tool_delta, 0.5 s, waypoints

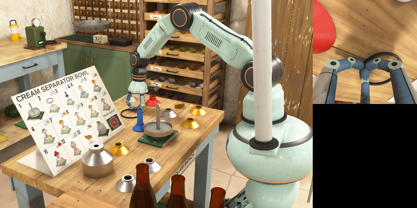R -99 659 1479, -7 99 -13, -49 -15 -86, 3, tips 0 -11 133, 7 5 133, -7 5 133. Base. Camera 1480, 0 39 92, 100 0 0

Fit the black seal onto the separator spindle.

R505509463500500500497t500507496i493494493m507494493 B500500500
